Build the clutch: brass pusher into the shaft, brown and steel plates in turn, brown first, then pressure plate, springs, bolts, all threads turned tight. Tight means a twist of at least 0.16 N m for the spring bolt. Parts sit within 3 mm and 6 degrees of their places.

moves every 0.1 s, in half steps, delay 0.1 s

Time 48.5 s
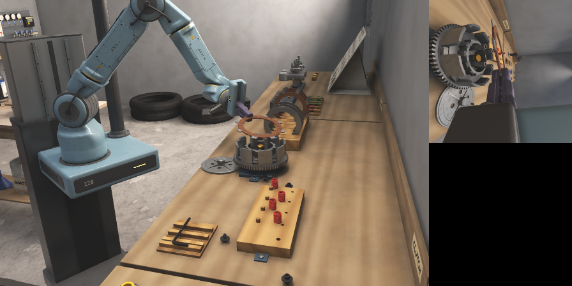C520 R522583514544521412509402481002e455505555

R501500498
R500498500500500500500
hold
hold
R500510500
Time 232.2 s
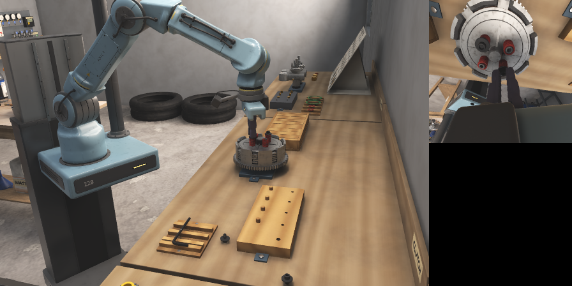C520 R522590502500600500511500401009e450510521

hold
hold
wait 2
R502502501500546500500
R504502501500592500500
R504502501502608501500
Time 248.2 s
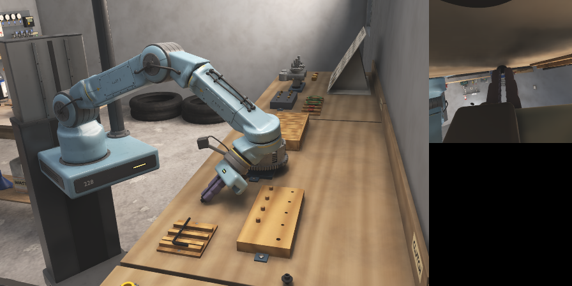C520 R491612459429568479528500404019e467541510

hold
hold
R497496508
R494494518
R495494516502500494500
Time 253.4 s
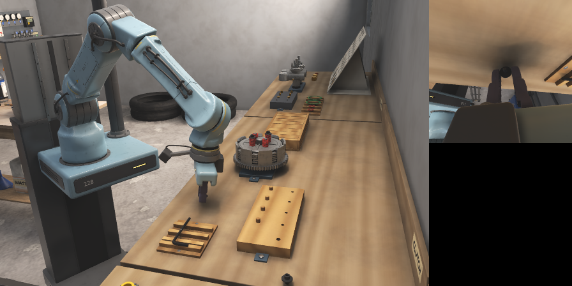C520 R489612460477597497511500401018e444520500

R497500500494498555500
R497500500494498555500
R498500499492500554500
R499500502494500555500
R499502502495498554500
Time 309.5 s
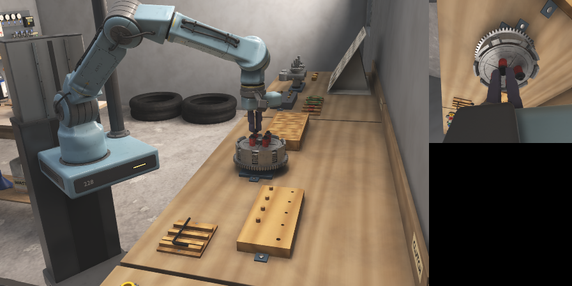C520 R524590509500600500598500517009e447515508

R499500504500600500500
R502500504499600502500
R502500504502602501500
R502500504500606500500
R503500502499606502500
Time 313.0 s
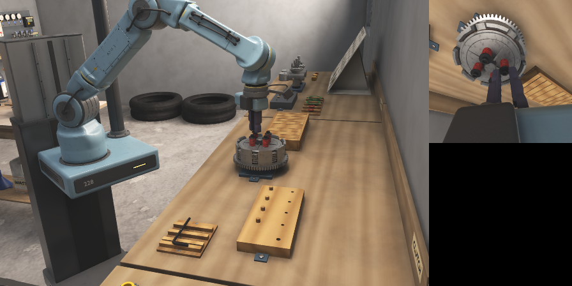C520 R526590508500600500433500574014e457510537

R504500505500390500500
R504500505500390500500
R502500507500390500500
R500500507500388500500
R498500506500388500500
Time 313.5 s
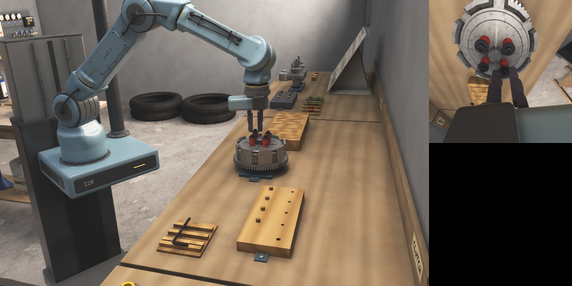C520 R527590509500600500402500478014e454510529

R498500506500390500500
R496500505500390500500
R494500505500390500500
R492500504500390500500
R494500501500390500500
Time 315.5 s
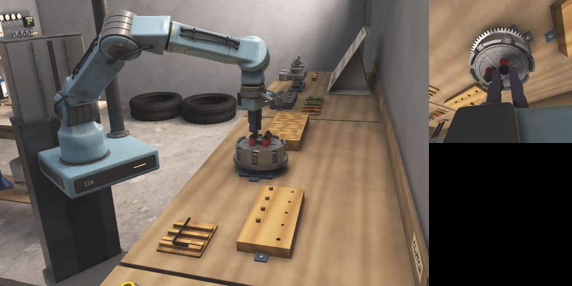C520 R525590508500600501564499577010e445523498

hold
hold
hold
R499502502499542502500e504474528
R498502503499586502500e507452558
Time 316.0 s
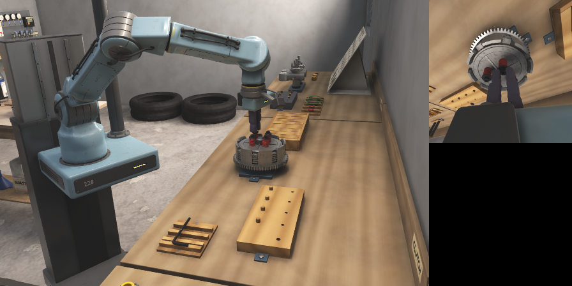C520 R525590508500600500572500569009e446521500

R498502503499602502500
R499502504499602502500
R499502504499602502500
R499502504500600500500
R502502504502602501500
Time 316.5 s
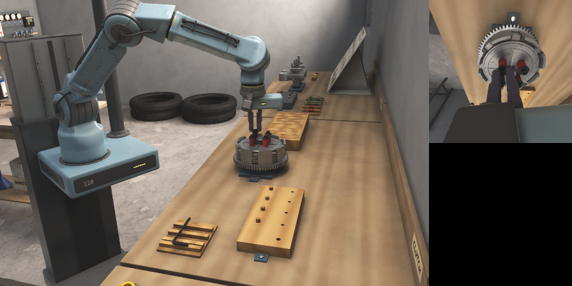C520 R524590509500600500598500479009e447514510

R502502504502604501500
R502502504499604502500
R503502502499604502500
R505502504502606501500
R504502501502608501500
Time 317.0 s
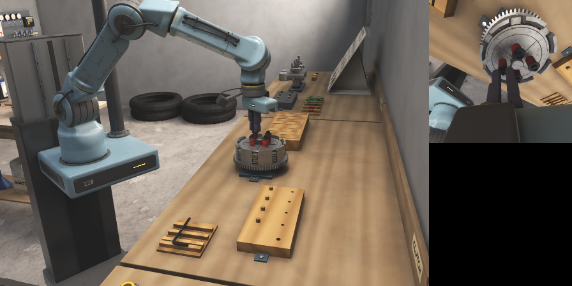C520 R525590510500600500535500406009e449511517

R504502501500604503500
R506502499499606502500
R506502499500608500500
R504502498500610500500
R504502498502610501500e510500520
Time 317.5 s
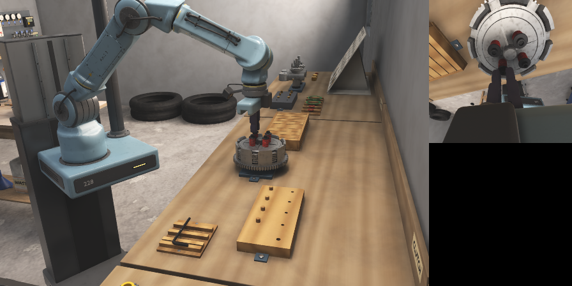C520 R526590510500600500438500421009e452510525

R504502495502612501500
R502504497500610500500
R501504496499610502500
R501504496502612501500
R499504494500610500500
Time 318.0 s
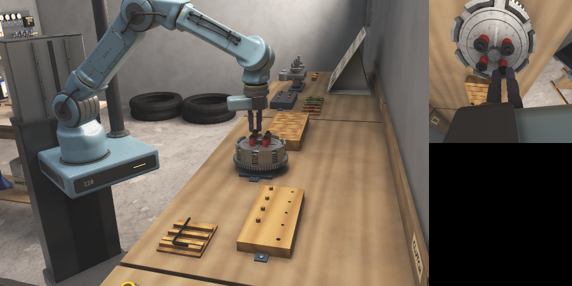C520 R526590509500600500401500516009e455509532

R498504496500610500500
R498504496500610500500
R497504498500612500500e508502523
R497504498500612500500
R496504499500610500500
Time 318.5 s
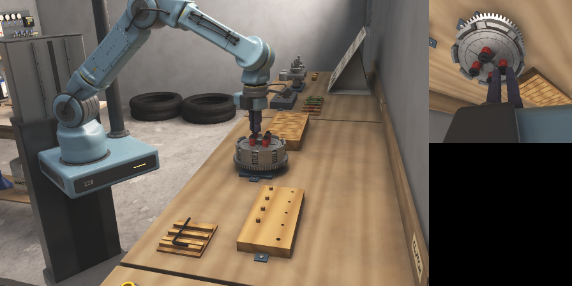C520 R526590508500600500465500594009e457510539

R496504499500610500500
R494504501500614500500
R494504501500612500510
R497504500500574500505
R498502499
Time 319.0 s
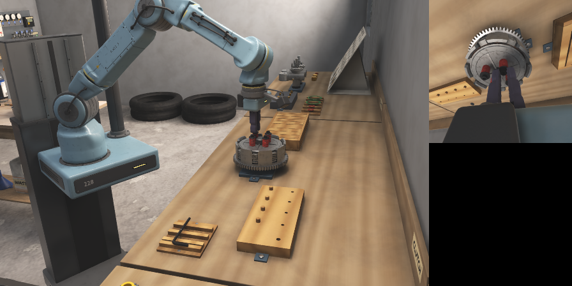C520 R525590508500600500557500582016e460511547

R500498497500468500500
R502498497500418500500
R505500496500394500500
R506500499500390500500
R507498500500388500500
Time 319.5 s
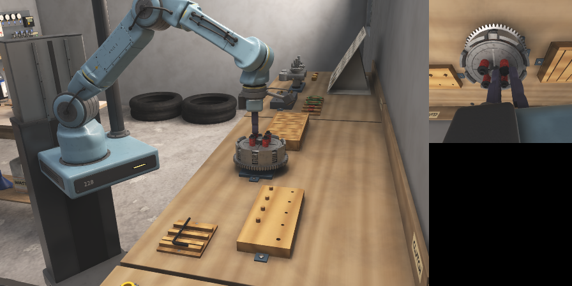C520 R525590508500600500490500600014e458510541

R506498502500388500500
R505500504500388500500e490498463
R504502505500390500500
R504500505500390500500
R502500507500390500500
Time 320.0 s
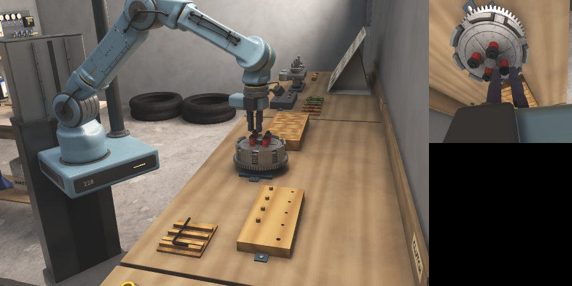C520 R527590509500600500408501540014e455509533

R501500506500390500500
R501502506500390500500
R500502507500388500500
R496500505500390500500
R496498505500390500500
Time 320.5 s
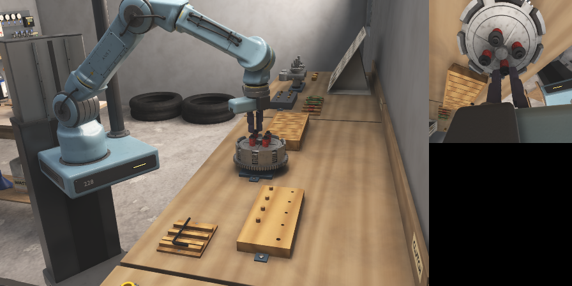C520 R527590510500600500420500440014e453510526

R495498504500390500500
R495500504498390499500
R493500502498392499500
R493500502500394500500
R494500498500396500500e488508469
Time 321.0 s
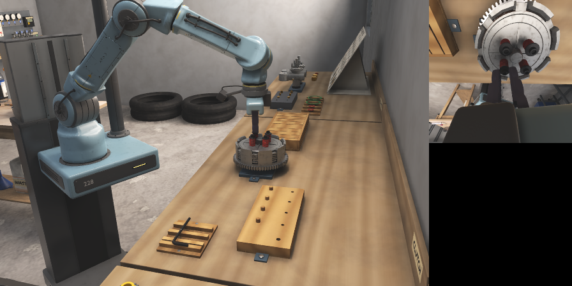C520 R525590511500600500512500401014e450511519

R495500496500394500500
R495500496500394500500
R495500496501394498500
R496500495501396498500
R498500493498398499500
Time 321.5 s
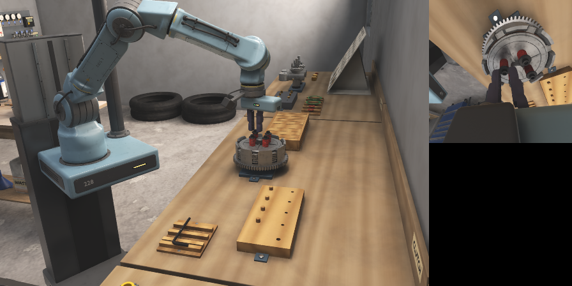C520 R524590510500600500590500457014e447513512

R499500494498400499500
R499500494500400500500
R500500493500398500500
R502502497501398498500e494526461
R504502498501400498500e494548438
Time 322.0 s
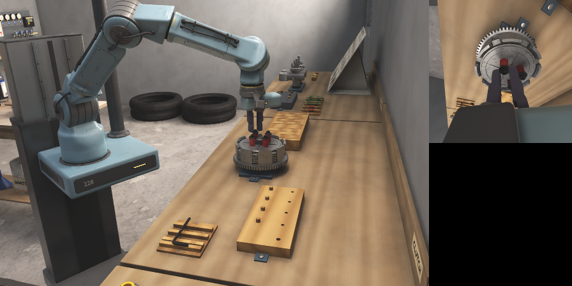C520 R524590509500600500587500550014e446517505

R504500495500422500486e496548445
R504500498500464500500
hold
R500502500500500500500
hold
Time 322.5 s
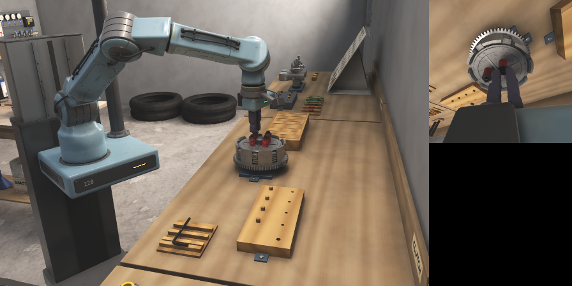C520 R525590508500600500563500577009e445523498

hold
hold
hold
R499502502500542500500e503474530
R498502503500586503500e507452558
R498502503499602502500
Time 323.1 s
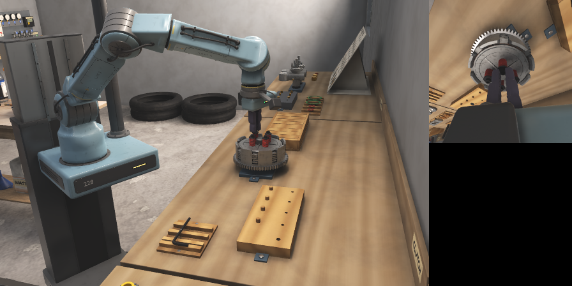C520 R525590509500600500584500554008e446518504

R498502503500602500500
R499502504500602500500
R499502504500604503500
R499502504500602503500
R502504504500604500500
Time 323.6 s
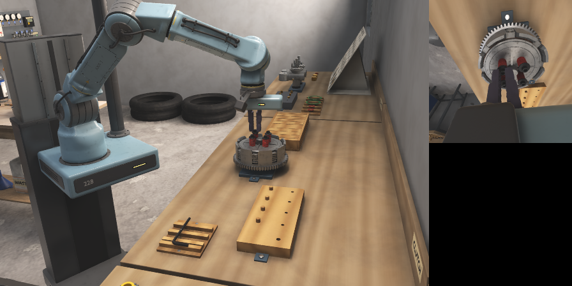C520 R524590509500600500592500460008e447513511

R502504504500604500500
R502504504500604503500
R503504502500606503500
R503504502502606501500
R504504501502604501500
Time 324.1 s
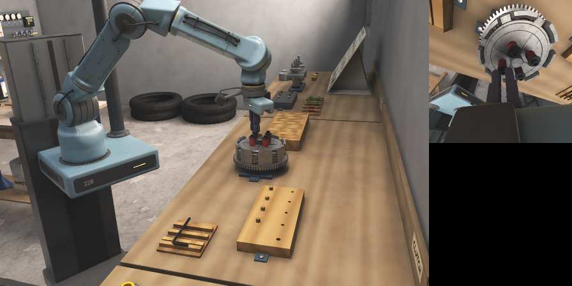C520 R525590510501600500516500401008e449511518

R504504501500606503500
R504504501499608502500
R506504499500606500500
R504504498502608501500e510502520
R504504498502610501500
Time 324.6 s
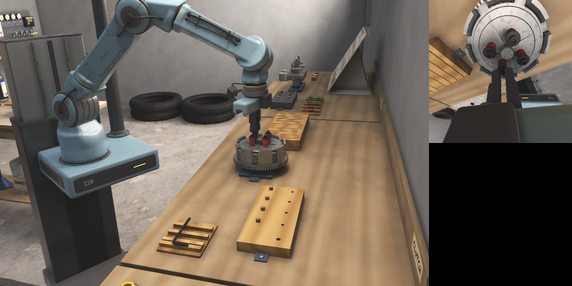C520 R526590510500600500424500435008e452510525

R502504497500610500500
R502504497500612500500
R501504496502610501500
R501504496500610500500
R499504494500610500500
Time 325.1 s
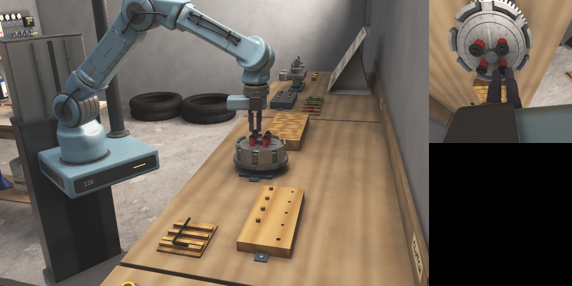C520 R526590509500600500406500534008e455509533

R498504496500612500500
R498504496500612500500e508502523
R497504498500610500500
R497504498500612500500
R496504499500612500500
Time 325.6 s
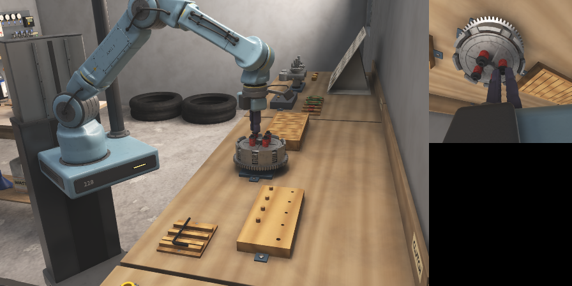C520 R526590508500600500484500599008e458510541

R496504499500612500500
R494504501500614500510
R496504499500582500506
hold
R500504497499474502500
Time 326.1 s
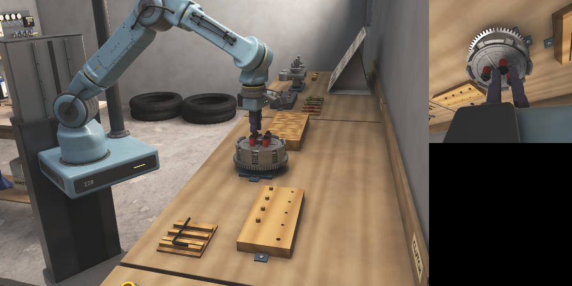C520 R525590508500600500559499581014e460511547

R501504496499420502500
R504504495500394500500
R507498498500386500500
R507498500500388500500
R508500503500388500500
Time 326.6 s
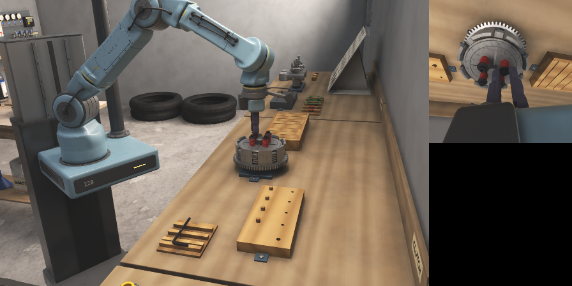C520 R526590508500600500471500596014e458510540

R506500505500388500500e490498463
R505500506500386500500
R502500504502388501500
R502500507502388501500
R501500506500390500500
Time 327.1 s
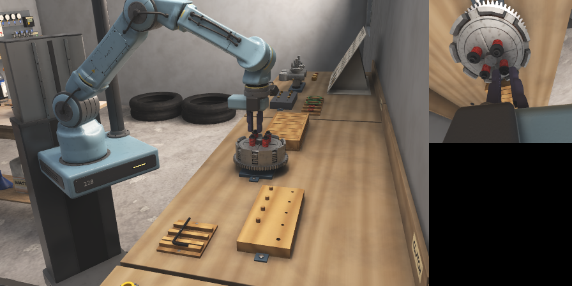C520 R527590509500600500402500520014e455510531

R501500506498388499500
R500500507500388500500
R497500508500388500500
R495500504500388500500
R495500504500392500500
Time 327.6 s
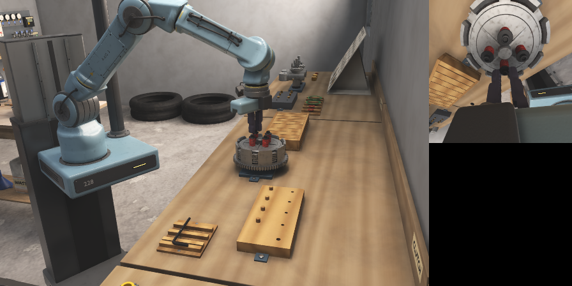C520 R526590510500600500436500423014e452510524

R495500504500394500500
R494500501500394500500
R494500498501392498486
R495502496501420498500
R497502498498466499500
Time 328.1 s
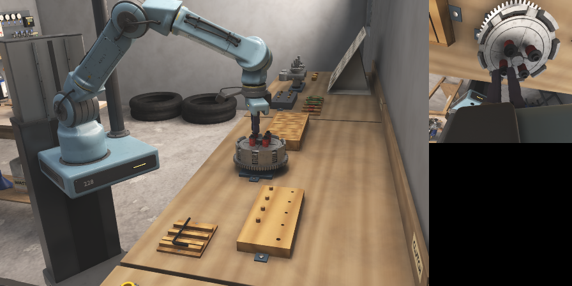C520 R525590510500600501523500403010e449511518

R500502500
R500502500
hold
hold
R502502501502546501500e503502502
R503502500502592501500
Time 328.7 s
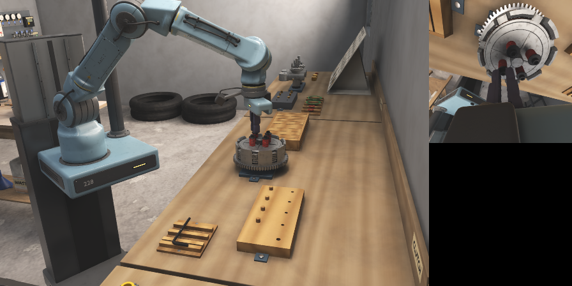C520 R525590510500600500514500401009e450511518

R503502500500608500500
R503502500499608502500
R504502498502608501500
R502502497502608501500
R502502497502608501500
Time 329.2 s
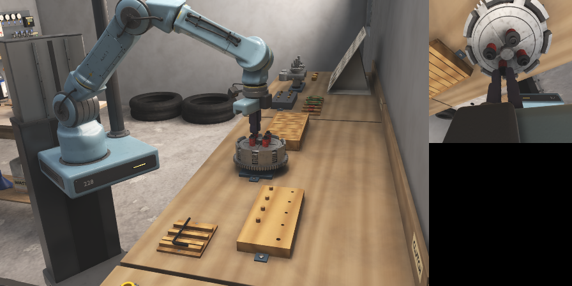C520 R526590510500600500423500436009e452510525

R502502497502610501500
R501504496500612500500
R500504497499614502500
R500504497502614501500e509502522
R498504496502612501500
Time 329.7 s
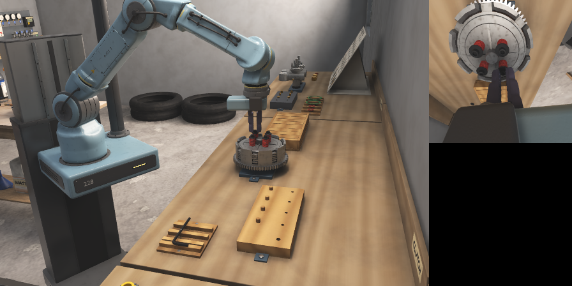C520 R526590509500600500407500537009e455509533

R498504496500612500500
R497504498500614500500
R497504498500610500500
R496504499500612500500
R497504500500614500500
